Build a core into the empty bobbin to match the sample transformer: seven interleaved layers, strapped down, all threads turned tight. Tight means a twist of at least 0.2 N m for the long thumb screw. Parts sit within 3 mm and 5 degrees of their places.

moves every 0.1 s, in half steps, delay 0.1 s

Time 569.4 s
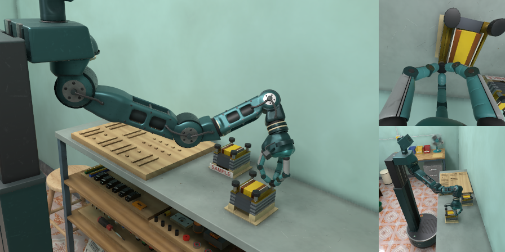C521 R568637501501600502466499594016t500484652i514508652m486508652e499602508

R500484500497468503500m502499500
R500476500499414501500
R497482500499392499500m501500500
R496500499499384499500i500500499m499500500
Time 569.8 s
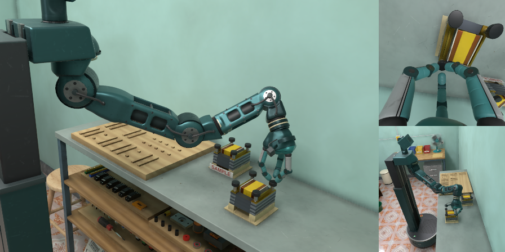C521 R569634501500600501442499581014t500484652i514508653m487507652e499602508

R498522496500382500500
R500530497500418500500
R501520499500508500500
R500512500501584501500
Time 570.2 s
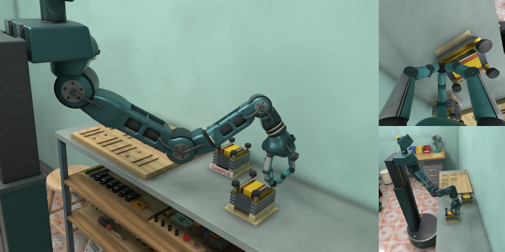C521 R568637501500600500404500528014t500484652i514508652m487508651e494612502

R500510500501616501500
R500510500499620501500
R501510499497616503500m499501502
R500506497497596503500
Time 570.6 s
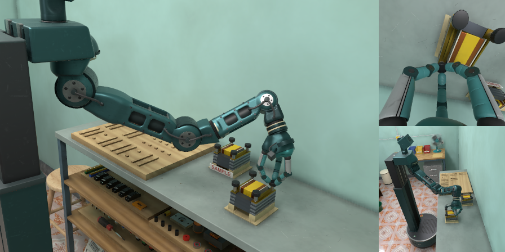C521 R569637501501600501453499588015t500484652i515508652m487508652e498605507

R497494500499524501500i498499500
R499478501499450501500
R500478500499406501500
R499486499499388499500m501500499
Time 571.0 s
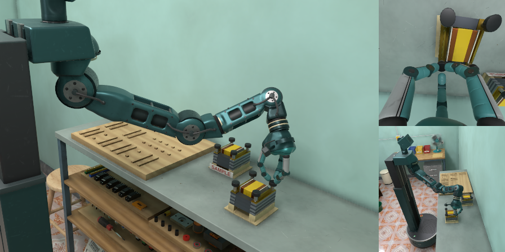C521 R569635501500600501454499589015t500484652i514508652m486508653e500600508

R497508497499382499500
R498526496500382500500i501500500
R500528497500444500500
R500516500500536500500
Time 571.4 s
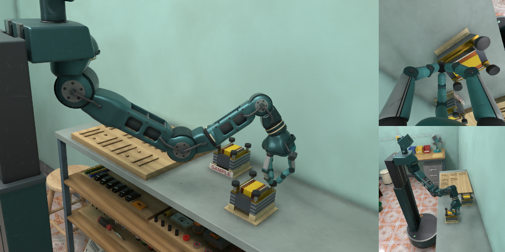C521 R568637501500600500404500527015t500484652i513508652m486508652e495611503

R499510501501600501500
R501510501500620503500
R501510499499620501500
R499508499499614501500
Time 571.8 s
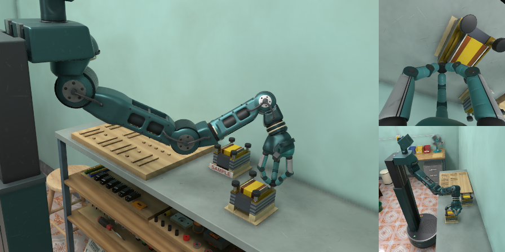C521 R569637501500600501441499581017t500484652i515509653m486508653e497607506

R497502500499578501500i498499500
R499488501497498503500t500501500m502499500
R499476501499432501500i497498500
R499478499499400499500
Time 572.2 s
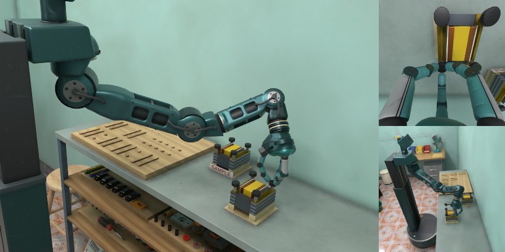C521 R569636501500600501465499594016t500484653i514508653m486508653e501597509

R497490497499388499500i499500500
R497512497499382501500
R500530497500390500500
R501526499500468500500
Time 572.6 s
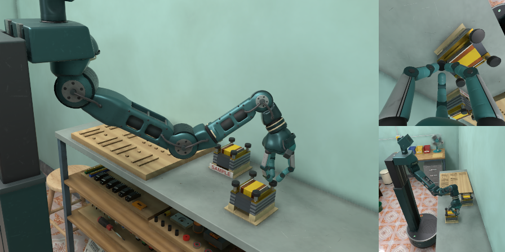C521 R568636501499600500407499538014t500484653i513508653m487508653e496610504

R500512500500560500500i501500500
R500512500501610501500
R503512500499620501500m499500500
R501510499499618501500
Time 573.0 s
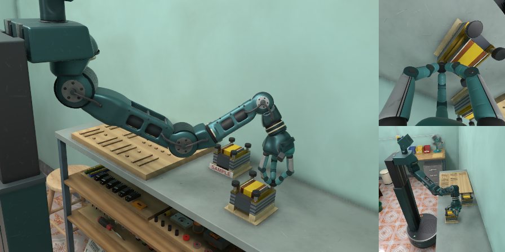C521 R568637501501600501429500571015t500484653i515508653m486508653e496609505

R500508500499612501500i499499499
R497506500499582501500
R497504500497540503500i497498498m502499499
Rt500502499i496498498
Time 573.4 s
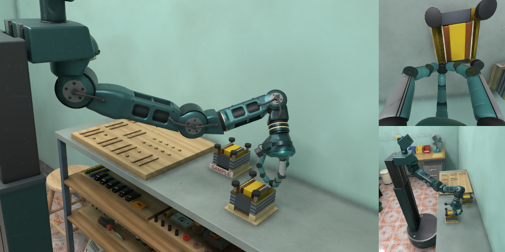C521 R568638501501600501488499599020t500482653i516509653m484509653e502594509

hold
Rt500502498
R500496500500478500500t500496498i502501498m498501498
R500484500500444500500t500494498i503502498m497502498
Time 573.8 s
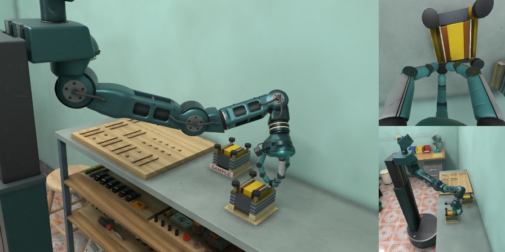C521 R568638501500600501488499599020t500482653i516509653m484509653e502592509

R500480500499420499500t500494499i504502499m496502499
R499488499499412499500t500497501i503502501
R499496499500410500500m498501501
R499500499500412500500
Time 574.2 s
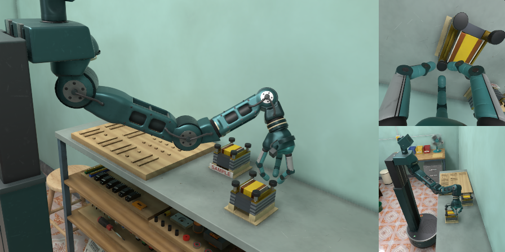C521 R568635501500600500435500576029t500476652i520511652m480511652e498604507

R499500499500412500500
R499500499500412500500
R501504499500434500500
R501512499500468500500
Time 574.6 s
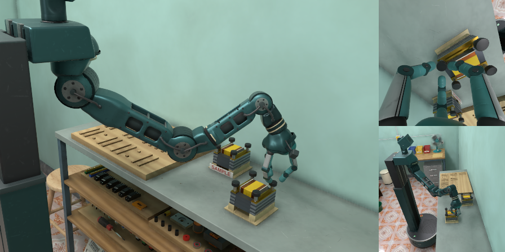C521 R568635501500600500403500523030t500476652i520512652m480512652e495611502

R500518500
R499516501
R499510501
hold
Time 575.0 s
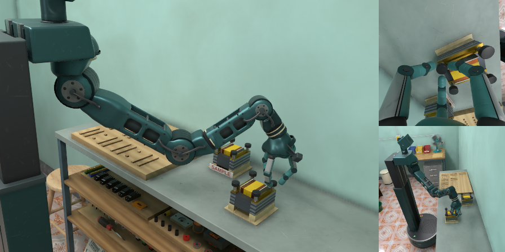C521 R568638501500600500401500515030t500476652i520512652m480512652e494613501

hold
hold
Rt500505500i496498500m504498500
R500500500
Rt500505500m504498500
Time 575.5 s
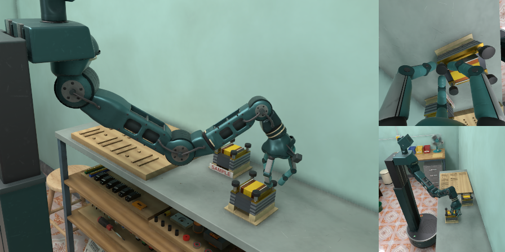C521 R568638501500600500401500515026t500479652i519511652m481511652e494613501

Rt500505500i496498500m504498500
Rt500499500i496498500m504498500
Rt500501500i499500500m501499500
Rt500512494i486492492m515491492
Rt500524488i474485482m526485482
Rt500529482i468481474m533481473
Rt500527483
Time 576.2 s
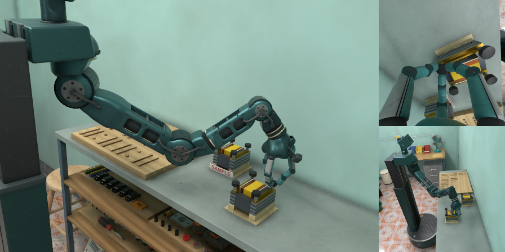C521 R568638501500600500401500515017t500483652i514508652m485509652e494613501

hold
Rt500526484i469482476
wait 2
R500500500500512500500
R500500500500532500500
R500500500500552500500
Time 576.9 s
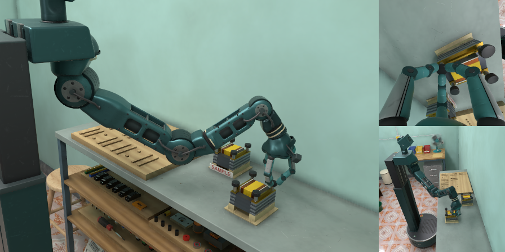C521 R568638501500600500402500522016t500484652i514508651m485509652e494613501

R500500500500564500500
R500500500500570500500
R500500500500570500500
R500500500499570499500
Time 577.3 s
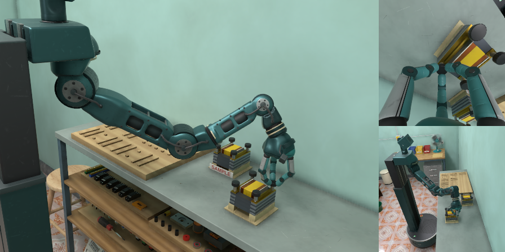C521 R568638501500600501423499564016t500484652i514508651m485509652e495610505

R500500500499570499500
R500500500500572500500
R500500500500572500500
R500500500499566501500
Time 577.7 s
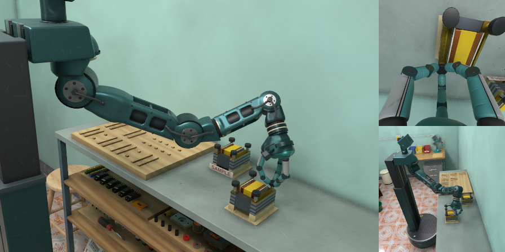C521 R568638501500600500465500594016t500484652i514508651m485509652e499602508

R500500500500556500500
R500500500500538500500
R500500500500518500500
hold
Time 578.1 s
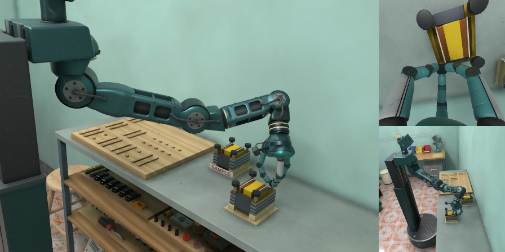C521 R568638501500600500499500600016t500484652i514508651m485509652e503590509

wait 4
Rt500514493i483490490m518489489
Rt500501500i499500500m501500500
Rt500499500i501500500m499500500
Rt500499500i501501500m499501500
Rt500498499i501501499m499501499
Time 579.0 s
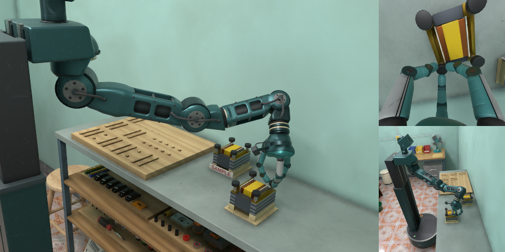C521 R568638501500600500500500600021t500482652i516509652m483510653e503589509

Rt500498499i501501499m499501499
Rt500498499i502501499m498501499
Rt500499500m499501500
Ri501501500
Rt500499501i501501501
Rt500498501m499500501
Ri501501502
Ri501501501
R500498500t500499500
R500496500
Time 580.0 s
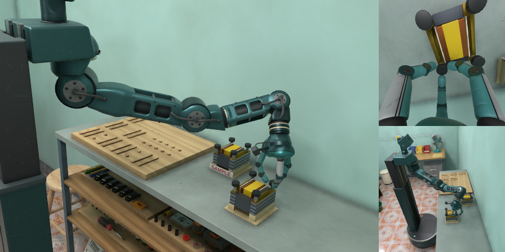C521 R568638501500600500500500600029t500477652i520511653m480511653e503589509

R500496500500482500500
R500498500500452500500
R500502500500428500500
R500502500500414500500
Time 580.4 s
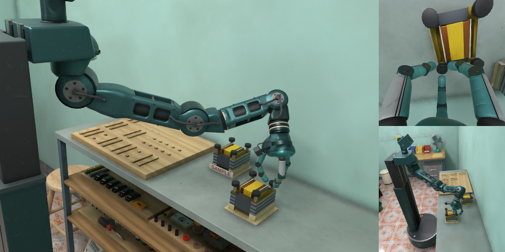C521 R568638501500600500484500599029t500477652i520512653m480511653e502595509

R499500499500406500500
R499500499500406500500
R499500499500406500500
R499500499500404500500
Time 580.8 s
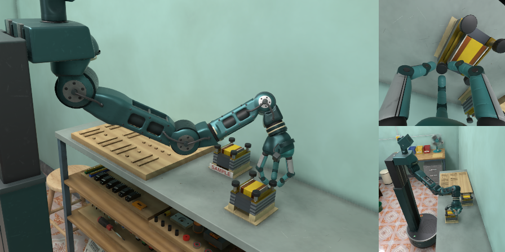C521 R568638501500600500426500568029t500477652i520512653m480511653e496608506

R501500499500412500500
R501502499500448500500
R499502499501482499500
hold
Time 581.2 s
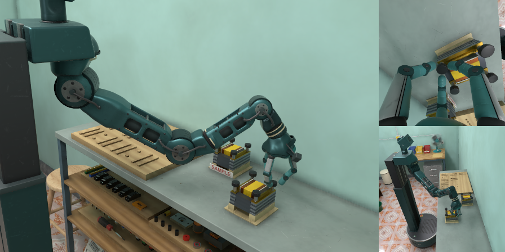C521 R568638501500600500401500517029t500477652i520512653m480511653e494613501

R500502500
hold
hold
hold
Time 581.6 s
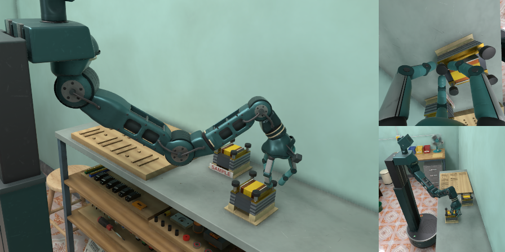C521 R568638501500600500401500515029t500477652i520512653m480511653e494614501

Rt500503500i497498500m503498500
Rt500505500i495497500m505497500
hold
Rt500505500i495497500m505497500
Rt500501500i499499499m502499499
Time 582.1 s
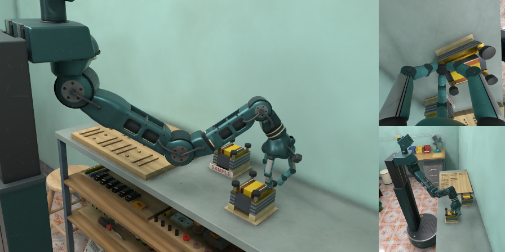C521 R568638501500600500401500516021t500481653i516509653m483510653e494614501

Rt500511494i485491491m516491491
Rt500521488i473484481m528484480
Rt500527483i466481473m535480472
Rt500520489i473485482m528484481
Rt500518491i476486484m525486484
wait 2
R500498500500504500500
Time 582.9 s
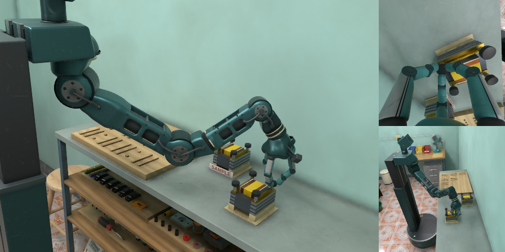C521 R568638501500600500401500516017t500483651i515509652m485509652e494614501

R500498500500522500500
R500498500500542500500
R500498500500558500500t500519490i474485483m527485482
R500498500500568500500t500522487i472484479m530483478
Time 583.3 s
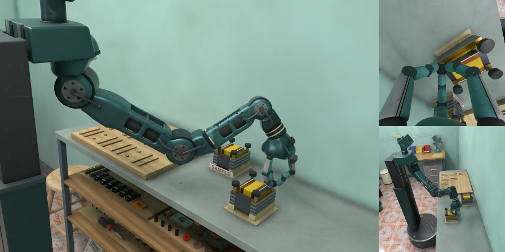C521 R568638501500600500407500536017t500483651i515508652m485509652e494613502

R500498500499572501500t500524486i469482476m532481475
R500498500499572501500t500525484i468482474m534481473
R500498500500572500500t500525485i468482475
R500498500500572500500
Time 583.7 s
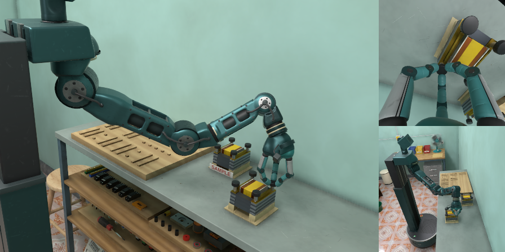C521 R568638501500600500437500577017t500484651i514508652m485509652e497608506

R500498500500572500500
R500500500500570500500
R501506499500562500500t500519488i471483477m529483477
R501508499499550501500
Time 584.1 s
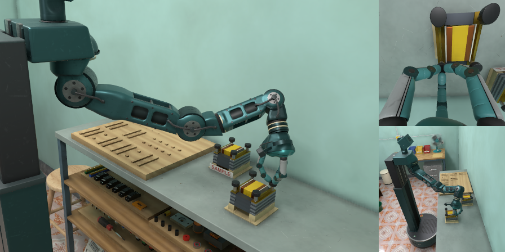C521 R568637501501600500482500598009t500489649i512507650m488507651e501597509

R501508499499530501500
hold
hold
hold
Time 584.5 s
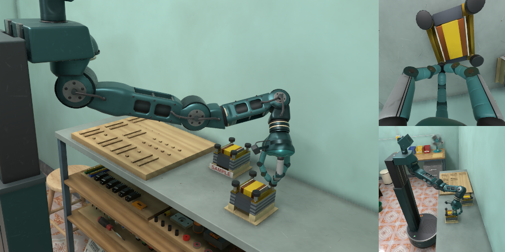C521 R568637501500600500500500600009t500488649i512507651m488507651e504588509

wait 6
Rt500517489i473485479m527484479
Rt500506496i486492490m514492490
Rt500493502i502501500m498501500
Rt500489504i508505502m492505502
Rt500487504i510506502m491505502
R499506499501500501500t500488504i510506503m490506503
Rt500497501i507504502m495503501
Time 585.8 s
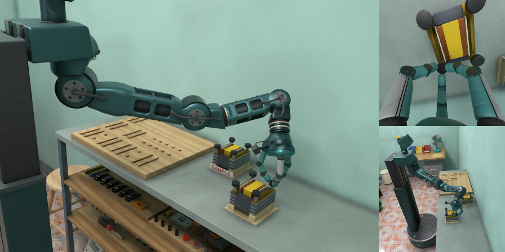C521 R568638501500600499500501600023t500479652i517510651m483510652e504588509

Ri501501500m499500500
Rt500503499i498499500
hold
hold
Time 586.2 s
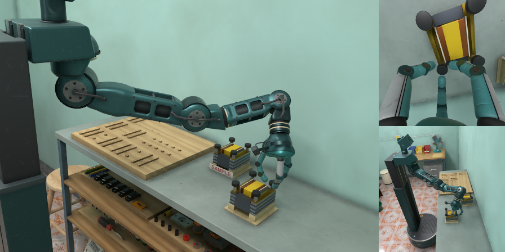C521 R568638501500600500500500600033t500476653i522513653m479512653e503589509

R501496501
R500490500
R500482500
R500478500
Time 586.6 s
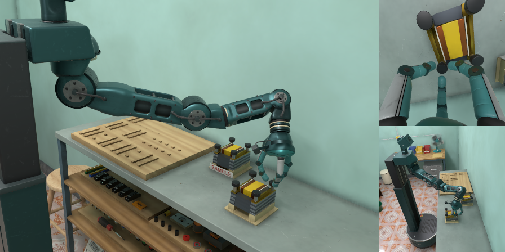C521 R568637501500600500500500600030t500477653i520512653m479512653e504588509

R500478500
R500484500
R500492500
hold
